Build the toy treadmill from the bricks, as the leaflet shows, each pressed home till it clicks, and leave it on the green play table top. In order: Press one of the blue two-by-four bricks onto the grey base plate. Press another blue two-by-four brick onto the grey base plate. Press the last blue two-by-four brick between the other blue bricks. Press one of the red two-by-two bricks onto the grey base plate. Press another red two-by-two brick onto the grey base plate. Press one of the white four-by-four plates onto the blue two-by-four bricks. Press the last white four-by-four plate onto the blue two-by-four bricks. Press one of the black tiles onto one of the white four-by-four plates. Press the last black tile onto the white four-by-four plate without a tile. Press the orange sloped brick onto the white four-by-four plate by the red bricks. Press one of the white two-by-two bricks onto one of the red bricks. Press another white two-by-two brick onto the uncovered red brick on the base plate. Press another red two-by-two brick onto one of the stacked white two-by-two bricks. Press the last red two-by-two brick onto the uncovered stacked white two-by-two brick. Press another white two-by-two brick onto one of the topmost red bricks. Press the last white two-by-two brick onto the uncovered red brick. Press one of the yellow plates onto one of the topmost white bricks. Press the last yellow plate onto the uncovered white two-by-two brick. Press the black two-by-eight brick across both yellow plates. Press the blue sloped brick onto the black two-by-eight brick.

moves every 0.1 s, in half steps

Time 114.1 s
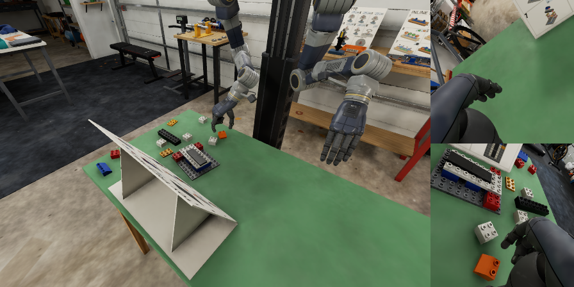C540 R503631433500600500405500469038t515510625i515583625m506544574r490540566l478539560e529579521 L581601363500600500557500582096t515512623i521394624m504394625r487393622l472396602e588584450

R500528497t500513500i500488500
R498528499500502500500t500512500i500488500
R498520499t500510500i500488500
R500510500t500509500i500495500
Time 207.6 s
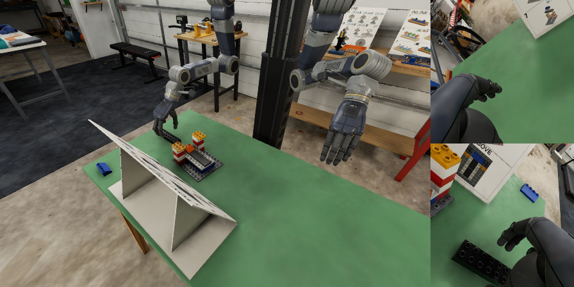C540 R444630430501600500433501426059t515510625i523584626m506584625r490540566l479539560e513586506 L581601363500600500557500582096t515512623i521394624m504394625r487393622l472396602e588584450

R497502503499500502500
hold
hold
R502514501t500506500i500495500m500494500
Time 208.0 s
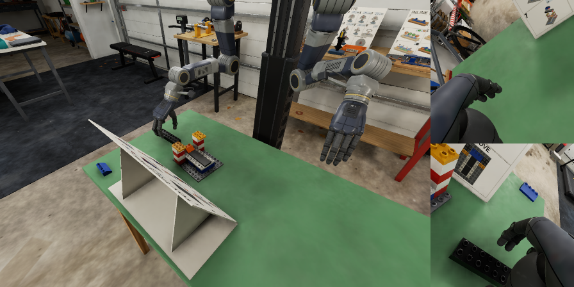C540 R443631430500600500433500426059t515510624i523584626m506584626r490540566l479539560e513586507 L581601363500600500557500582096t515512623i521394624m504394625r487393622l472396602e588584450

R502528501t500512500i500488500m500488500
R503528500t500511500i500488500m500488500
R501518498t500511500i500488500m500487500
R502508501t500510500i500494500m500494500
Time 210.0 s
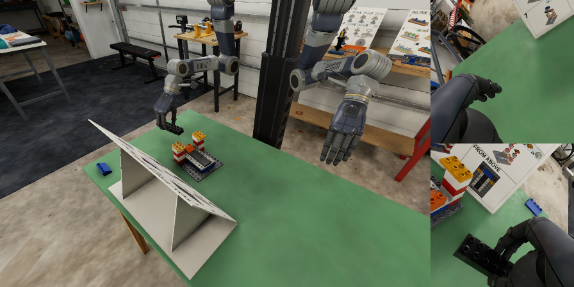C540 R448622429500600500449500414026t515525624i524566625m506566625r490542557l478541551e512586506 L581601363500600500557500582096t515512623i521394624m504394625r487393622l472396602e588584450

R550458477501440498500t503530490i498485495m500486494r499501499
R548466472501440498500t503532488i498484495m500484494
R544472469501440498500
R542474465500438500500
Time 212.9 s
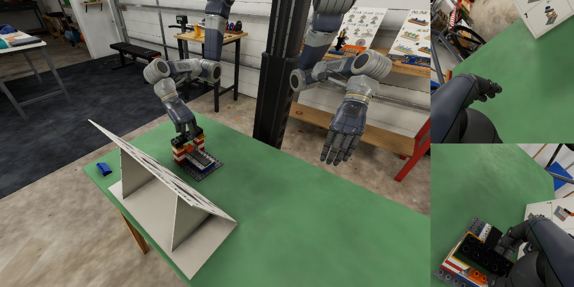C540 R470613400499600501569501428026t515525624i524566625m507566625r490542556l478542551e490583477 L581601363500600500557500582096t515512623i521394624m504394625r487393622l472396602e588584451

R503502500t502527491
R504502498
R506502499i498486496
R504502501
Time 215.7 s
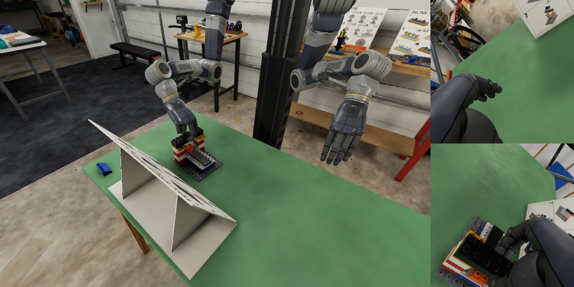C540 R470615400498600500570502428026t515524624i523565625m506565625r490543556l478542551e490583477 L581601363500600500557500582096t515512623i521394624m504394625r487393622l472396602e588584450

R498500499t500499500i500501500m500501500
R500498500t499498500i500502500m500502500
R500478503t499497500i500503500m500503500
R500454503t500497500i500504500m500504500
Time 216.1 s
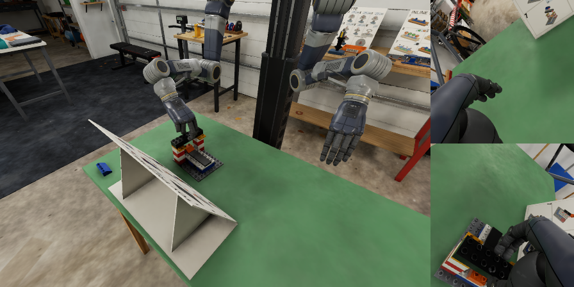C540 R470611400499600501570501428032t514521624i523568625m506568625r490543556l478542551e490583476 L581601363500600500557500582096t515512623i521394624m504394625r487393622l472396602e588584450

R502432501t500495500i500506500m500507500r500498503l500498504
R502426501t501497500i500506500r500499503l500499503
R502452501r500498506l501498505
Rr500500504l501500503
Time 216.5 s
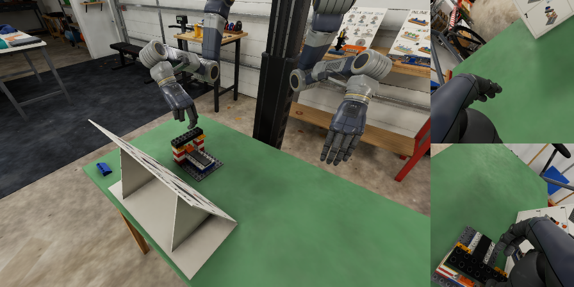C540 R470600400499600500570501428042t515518624i523575625m506575625r490541560l478540555e487581473 L581601363500600500557500582096t515512623i521394624m504394625r487393622l472396602e588584450

Rm500501500r500500504l500500503
R500500503r500500502l500500502
Rr500500502 B501500501
Rl501500501 B507503507
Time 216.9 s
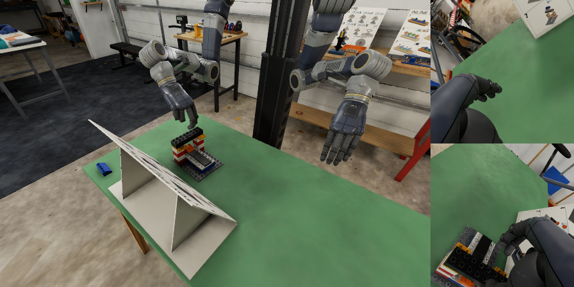C540 R470600400499600501570501428043t515518624i523575625m506575625r490541564l478539558e487581473 L581601363500600500557500582096t515512623i521394624m504394625r487393622l472396602e588584450

Rr500500501l501500501 B519509518
Rr500499501 B532516529
B542521538
Rr500499501l500500501 B548524543
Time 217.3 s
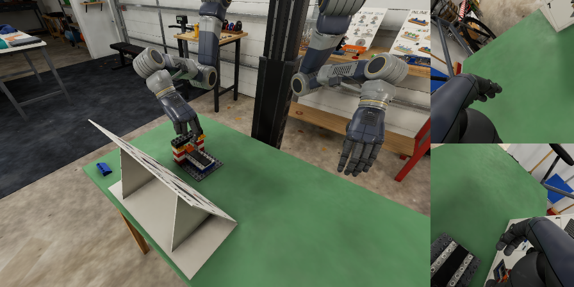C540 R474599380499600500575501434043t515517624i523575625m506575625r490541565l479539559e484581454 L587600353500600499550501587096t515512623i521394624m504394625r487393622l472396602e587584440

B549524544
B544522541
B536518534
B525513524
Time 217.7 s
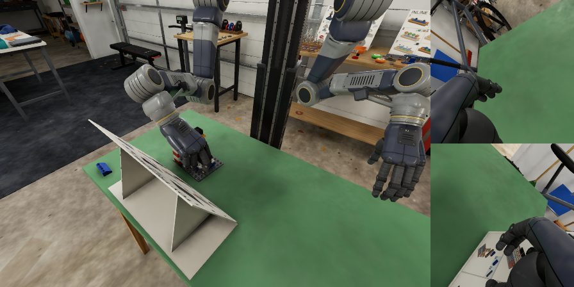C540 R482600348499600501583501444043t515518624i523575625m506575625r490540566l479539560e483581424 L597601334500600500539500592096t515512623i521394624m504394625r487393622l472396602e586584423

B511506511
hold
hold
hold
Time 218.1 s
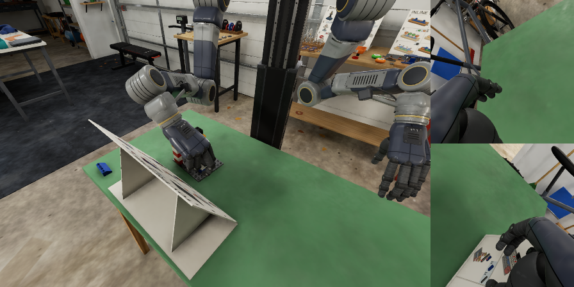C540 R484599345499600500584501446043t515518624i523575625m506575625r490540566l479539560e484581420 L599600334500600500537500593096t515512623i521394624m504394625r487393622l472396602e587584421

hold
hold
hold
hold
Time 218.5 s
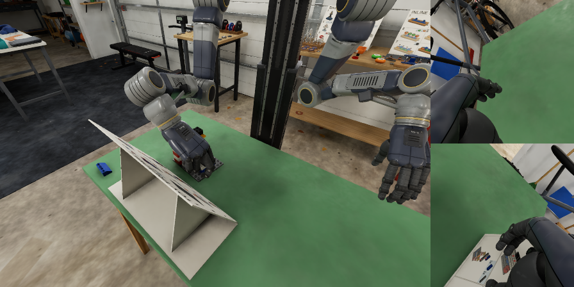C540 R483600344499600501584501446043t515518624i523575625m506575625r490540566l479539560e483581419 L599601333500600500537500593096t515512623i521394624m504394625r487393622l472396602e587584420

hold
hold
hold
Rt500498501i500504501m500498499
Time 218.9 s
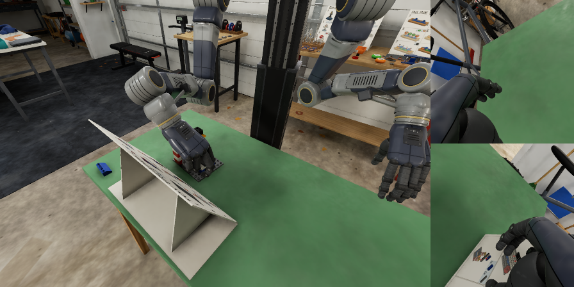C540 R483600345499600500584501446043t515517624i523575625m506575625r490540566l479539560e484581420 L599601333500600500537500593096t515512623i521394624m504394625r487393622l472396602e587584420

Rt500490502i498513502m499485491
Rt500480501i496519501m499473474
Rt500476498i495523498m500475463
Rt500481497i494517497m501486467
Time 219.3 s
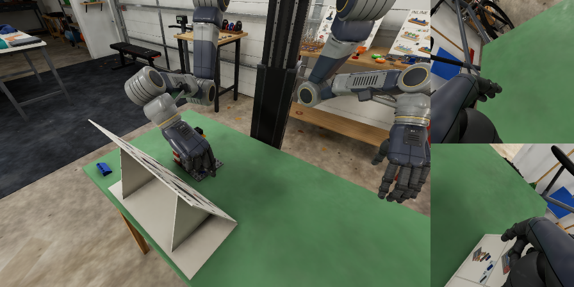C540 R483600344499600500584501446063t515495625i519600625m505546591r490540566l479539560e484581420 L599601333500600500537500593096t515512623i521394624m504394625r487393622l472396602e587584420

Rm501495481
Rm501497492
Rm500499494
R500498503t500502501i500498501
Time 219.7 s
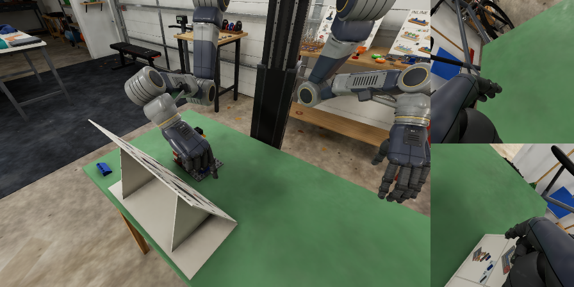C540 R483600344499600500584501446072t515488623i515605624m506543576r490540566l479539560e484581420 L599601333500600500537500593096t515512623i521394624m504394625r487393622l472396602e587584420

R484490515t500505501i500496501m500501497
R462480532500502500500i500496501
R438474553500504500500t500503501i500495501
R422470569500504500500t500502501i500498501
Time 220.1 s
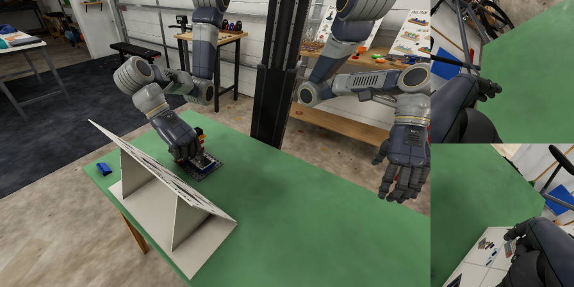C540 R473595353499600500583501444064t515493624i515599625m506544574r490540566l479539560e482581421 L599601333500600500537500593096t515512623i521394624m504394625r487393622l472396602e587584420

R420474567500506500500
R430480560500506500500e468498517
R433482554500504500500e446496535
R430482557502506499500e428492551
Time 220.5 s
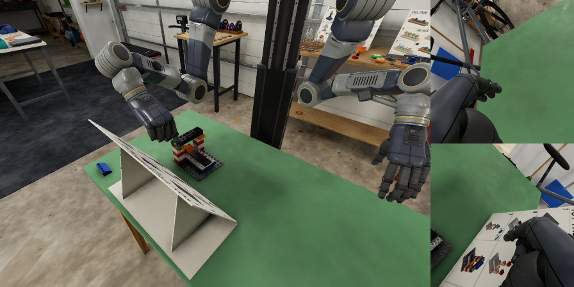C540 R458591365499600500581501441063t515493625i515600626m506544574r490540566l479539560e475581427 L599601333500600500537500593096t515512623i521394624m504394625r487393622l472396602e587584420

R425486563502506499500e427488559
R419488568500506500500e431484564
R408488571500508500500e433478564
R402488573500510500500e439472562
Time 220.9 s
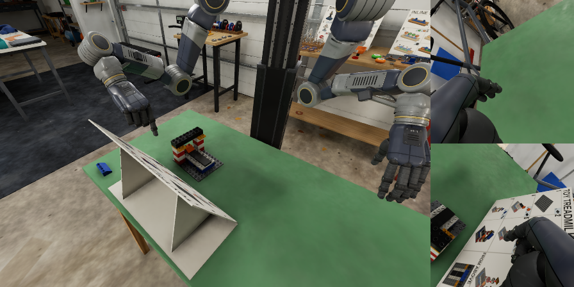C540 R439588380499600500577500436063t515493625i515600626m506544574r490540566l479539560e460578440 L599601333500600500537500593096t515512623i521394624m504394625r487393622l472396602e587584420

R401490572500510500500e445468556
R399496566500508500500e445462556
R397500563500508500500e438450561
R393506555500508500500e434436562
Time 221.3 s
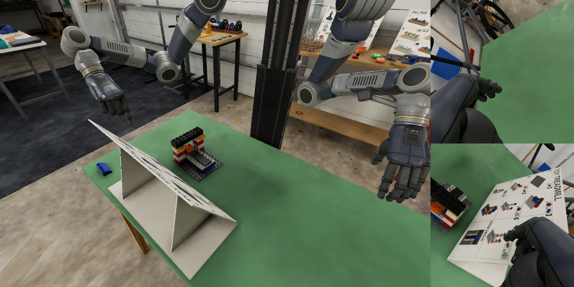C540 R416588394500600500573500432063t515493625i515600626m506544574r490540566l479539560e447569453 L599601333500600500537500593096t515512623i521394624m504394625r487393622l472396602e587584420

R391514542500506500500e436430545
R395528515500506500500e445438505
R408544476501506502500e452448461
R433552446
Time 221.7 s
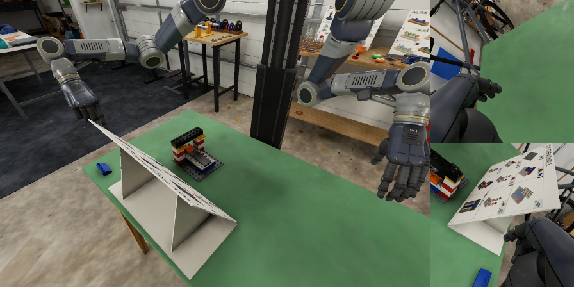C540 R394596394501600500570500428063t515493625i515599626m506544574r490540566l479539560e435556455 L599601333500600500537500593096t515512623i521394624m504394625r487393622l472396602e587584420

R462552435500500503500
R482544441
R490534457
R494522476
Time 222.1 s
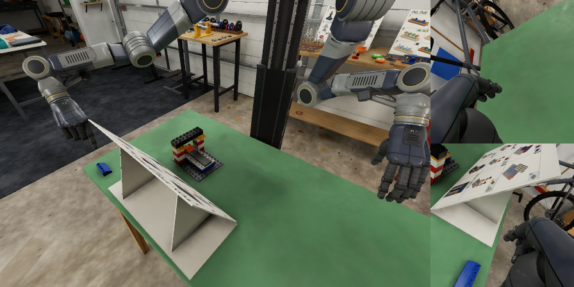C540 R389605383500600500570500428063t515493625i515599626m506544574r490540566l479539560e430550442 L599601333500600500537500593096t515512623i521394624m504394625r487393622l472396602e587584420

R500510490
hold
hold
R503498500
R503502500 L503504500
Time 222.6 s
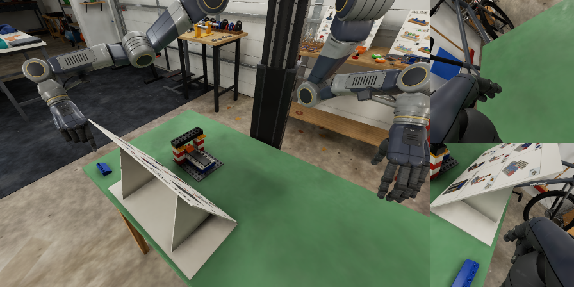C540 R389606383500600500570500429063t515493625i515599626m506544574r490540566l479539560e430550440 L599601333500600500537500593096t515512623i521394624m504394625r487393622l472396602e587584420

R503512500e499512498 L503514500e500514500
R503528500e499528498 L501530502e500532497
R503542500e499540498 L501544502e501542502
R503550500e501542494 L501552502e501540507
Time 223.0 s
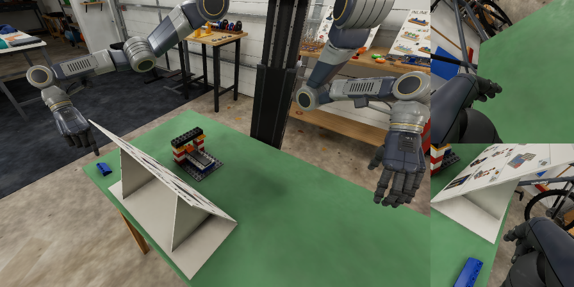C540 R389612382500600500570500429063t515493625i515599626m506544574r490540566l479539560e430555440 L599607333500600500537500593096t515512623i521394624m504394625r487393622l472396602e587589420

R503546500e502542496 L501548502e501540504
R503540500e500540497 L503542500e500542500
R501538502e499540498 L503540500e502542499
R501538502e499540498 L503540500e500542497
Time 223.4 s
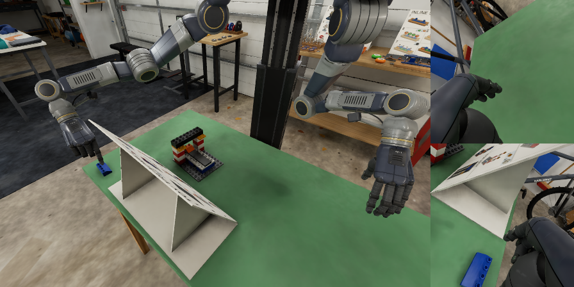C540 R389621382500600500570500429063t515493625i515599626m506544574r490540566l479539560e431564440 L599616333500600500537500593096t515512623i521394624m504394625r487393622l472396602e587598421

R503538500e500540500 L501542502e499542498
R503536500e500540500 L503538500e500542497
R503528500e498540501 L503530500e501544492
R503512500e498526501 L501514502e500530490
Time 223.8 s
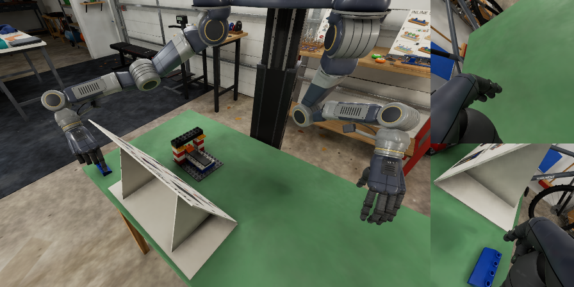C540 R389630382500600500570500429063t515493625i515599626m506544574r490540566l479539560e430573440 L599625333500600500537500593096t515512623i521394624m504394625r487393622l472396602e587607420

hold
R501498502 L503500500
R502500503
hold
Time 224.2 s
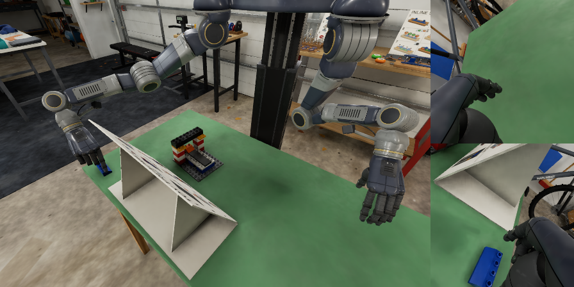C540 R389631383500600500570500429063t515493625i515599626m506544574r490540566l479539560e430574440 L599626333500600500537500593096t515512623i521394624m504394625r487393622l472396602e587609420

hold
R504506502
R507514502
R504520502
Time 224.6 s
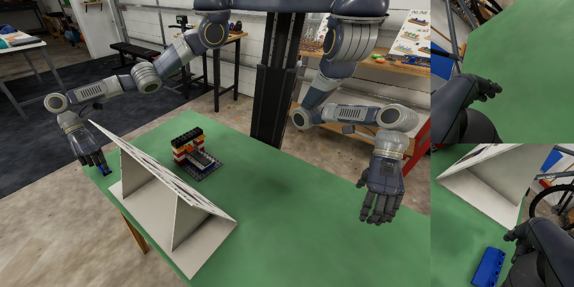C540 R389633383500600500570500429063t515493625i515599626m506544574r490540566l479539560e431575440 L599626333500600500537500593096t515512623i521394624m504394625r487393622l472396602e587609420

R503520500
R503516500
R503514500
R503508500
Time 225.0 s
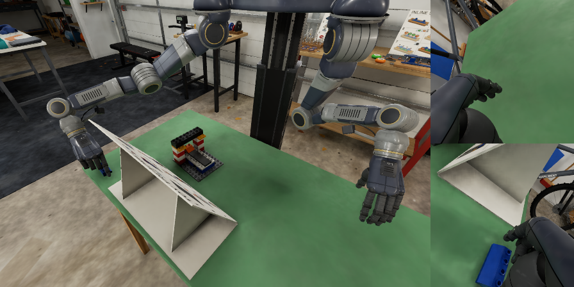C540 R389637383500600500570500429063t515493625i515599626m506544574r490540566l479539560e431576439 L599626333500600500537500593096t515512623i521394624m504394625r487393622l472396602e587609420

hold
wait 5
R504498502
hold
R503498500
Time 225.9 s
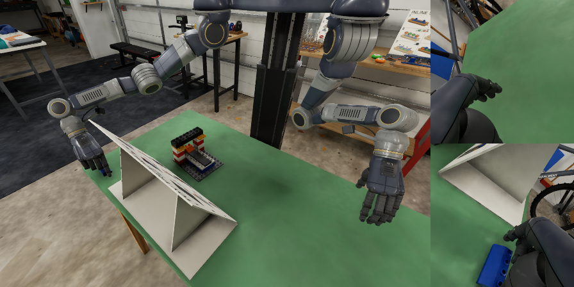C540 R389637383500600500570500429063t515493625i515599626m506544574r490540566l479539560e431576439 L599626333500600500537500593096t515512623i521394624m504394625r487393622l472396602e587609420

hold
Rt500505500i500496500
Rt500511500i500491500
Rt500510499i500491499
Rt500509499i500491499
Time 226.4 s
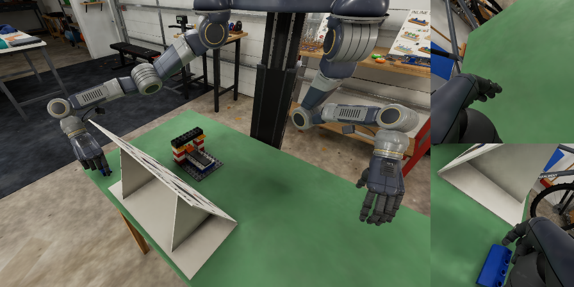C540 R389637383500600500570500429047t515504624i515589625m506544574r490540566l479539560e431576439 L599626333500600500537500593096t515512623i521394624m504394625r487393622l472396602e587609420

Rt500510500i500490500
Rl500500499
Rt501520498i501482498m500500497r500500497l500500498
Rt502532494i503469494l501500497
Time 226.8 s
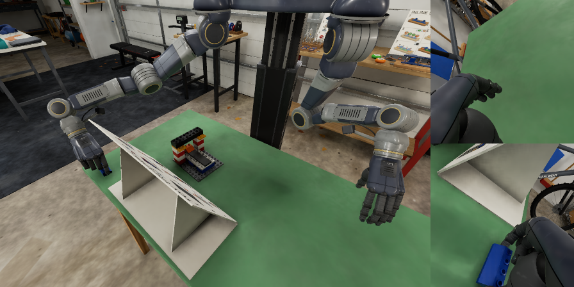C540 R389637383500600500570500429038t515510624i515583625m506544572r490540564l478539558e431576439 L599626333500600500537500593096t515512623i521394624m504394625r487393622l472396602e587609420

R503494500t502536492i503465492m500500497r500500497
R503486500t502537491i503463491m500500497r500500497l501501498
R501476502t502536492i503464492m500500497r500500497l501500498
R501462502t503532493i504467493m500500497r500500497l500500498
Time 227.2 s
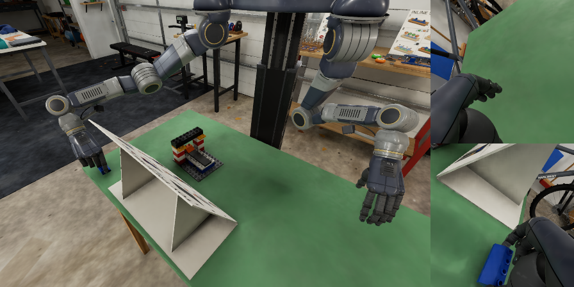C540 R389633383500600500570500429037t515511625i514583625m506544569r490540561l479540555e431576440 L599626333500600500537500593096t515512623i521394624m504394625r487393622l472396602e587609420

R503462500t502529495i504471495m500500497r500500497l500500498
R504478502t501524496i503476496m500500497l500500498
Rt501520497i502479497m500500497r500501498l500501498
R501498502t501518498i502481498m500500497r500501498l500501498
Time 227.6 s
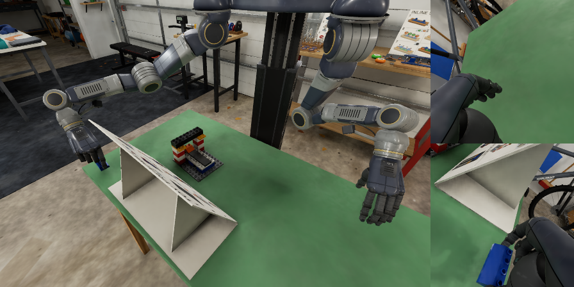C540 R390630383500600500570500428038t515511624i515583625m506544565r490540558l478541553e431575441 L599626333500600500537500593096t515512623i521394624m504394625r487393622l472396602e587609420

Rt501517498i502482498m500501498
Rt501520498i502480498r500501499l500501499
R503494500t501526496i502474496m500501499l500501499 L503496500
R503484500t502529495i502472495r500501499e498482501 L503486500e500486500
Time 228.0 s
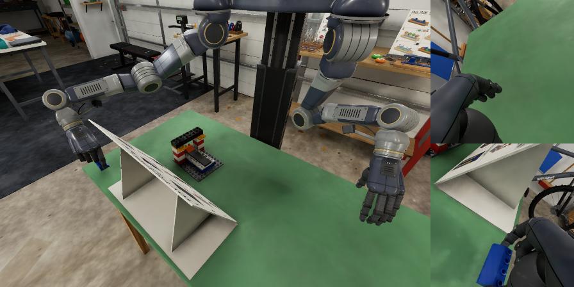C540 R390629383500600500570500429038t515511624i516583625m506545563r490541557l478542551e431575441 L599625333500600500537500593096t515512623i521394624m504394625r487393622l472396602e587609420

R503468500i502471495r499501499e498464501 L503470500e500466500
R501454502r499502499e499454498 L501456502e500458500
R501446502t502528495i502472495e500456500 L501448502e499460493
R503448500e500458500 L503450500e499462493
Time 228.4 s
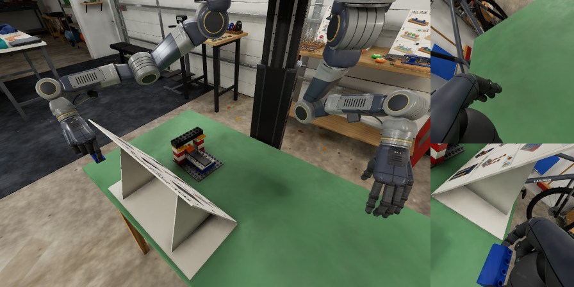C540 R389620383500600500570500429038t515511624i515583625m506545563r490543556l478542551e430567442 L599616333500600500537500593096t515512623i521394624m504394625r487393622l472396602e587601419

R503454500t502527496i503473496e500458500 L503456500e499460496
R503462500t502526496i503474496e500458497 L501464502e501458502
R503472500i503475496e502462496 L501474502e500458510
Rt502525496 Le501476507
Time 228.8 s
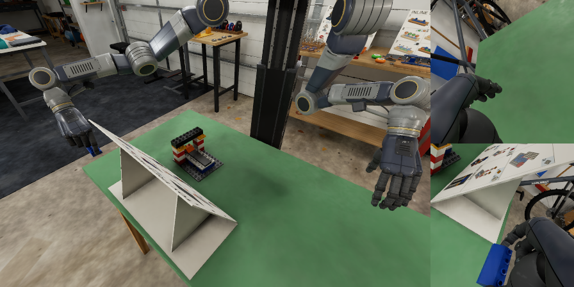C540 R389612383500600500570500429038t515511624i516583626m506545563r490543556l478542551e431558441 L599608333500600500537500593096t515512623i521394624m504394625r487393622l472396602e587592420

hold
hold
L503498500
hold
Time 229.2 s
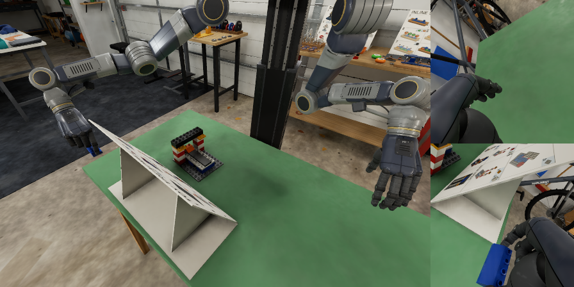C540 R389612383500600500570500429038t515511624i516583626m506545563r490543556l478542551e431557441 L599608333500600500537500593096t515512623i521394624m504394625r487393622l472396602e587591420

R502488503
R501462507
R499432508
R497402510
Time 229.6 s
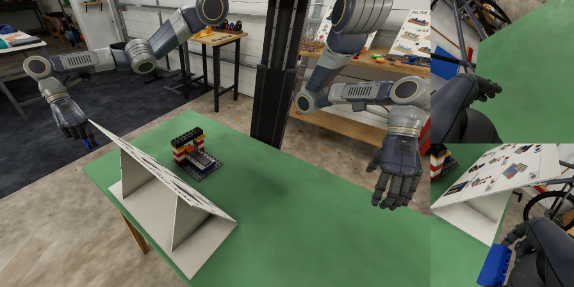C540 R389604383500600500570500429038t515511624i516583626m506545563r490543556l478542551e430556443 L599608333500600500537500593096t515512623i521394624m504394625r487393622l472396602e587591420

R499388508
R501394502
R504412495e483462498
R507434492
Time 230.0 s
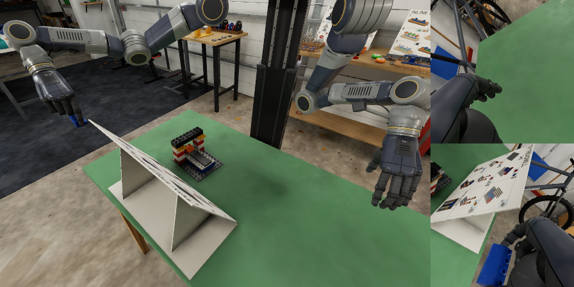C540 R389583384499600500570500428038t515511624i516583626m506545563r490543556l478542551e426549444 L599608333500600500537500593096t515512623i521394624m504394625r487393622l472396602e587591420

R508456494t503526496i501475496
R506478495
hold
hold
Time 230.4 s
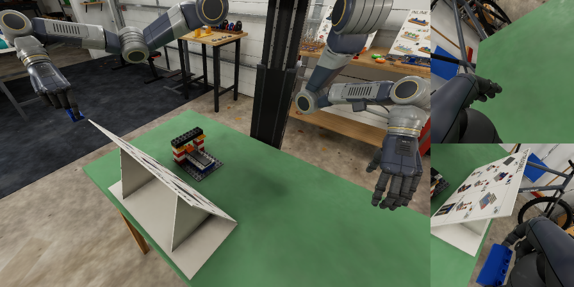C540 R389577383500600500570500429038t516510624i515583625m506545563r490543556l478542551e425547444 L599608333500600500537500593096t515512623i521394624m504394625r487393622l472396602e587591420

hold
B496501500
Rt501525496i502476496 B486503500
B473506500
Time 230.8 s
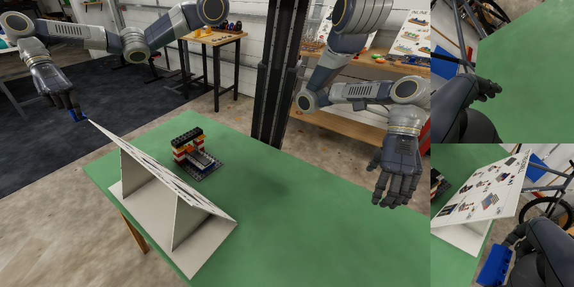C540 R390578384500600500570500429038t516510624i514583625m506545563r490543556l478542551e427547446 L600609334500600500537500593096t515512623i521394624m504394625r487393622l472396602e588591422

B462508499
B452510499
B445512499
Rt501524497i503477497 B440513499
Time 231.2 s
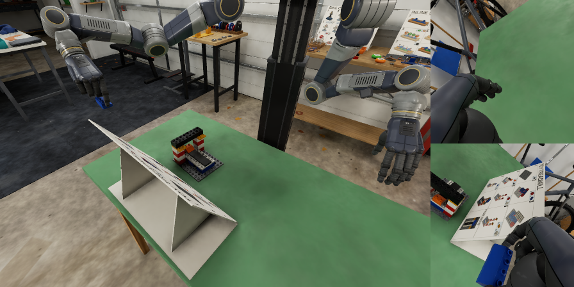C540 R406577404500600500570500428038t516510624i514583625m506545563r490543556l478542551e440547462 L616608354500600500537500593096t515512623i521394624m504394625r487393622l472396602e601591438

B439514499
B440513500
Rt500525496i502476496 B445512500
Rt501526496i503475496 B451510499
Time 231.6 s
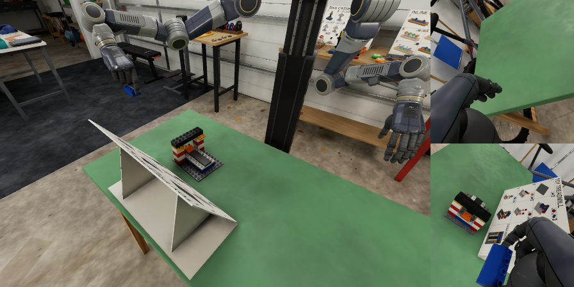C540 R423577424500600500570500428038t515510624i514583625m506545563r490543556l478542551e457547482 L633608373500600500537500593096t515512623i521394624m504394625r487393622l472396602e619591458

B460509499
B471507500
Rt501527495i502473495 B483504500
hold
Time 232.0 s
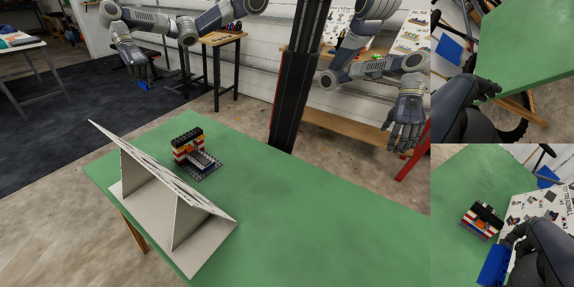C540 R431576433499600500570500428038t515511624i516583625m506545563r490543556l478542551e466547492 L640608382500600499538501593096t515512623i521394624m504394625r487393622l472396602e628591468

hold
hold
Rt502526496i502475496
hold
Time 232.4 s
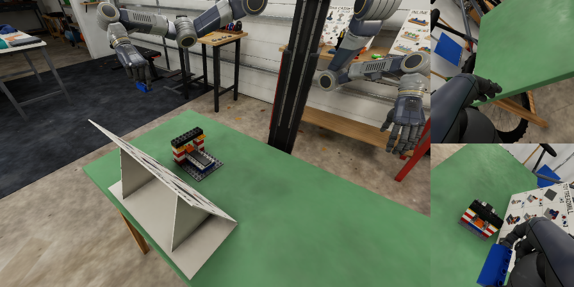C540 R429577431500600500570500428038t515511624i515583625m506545563r490543556l478542551e466547492 L639608381500600500538500593096t515512623i521394624m504394625r487393622l472396602e627591468

Rt502524497i502476497
hold
Rt502523497i502477497
Rt502525496i502475496
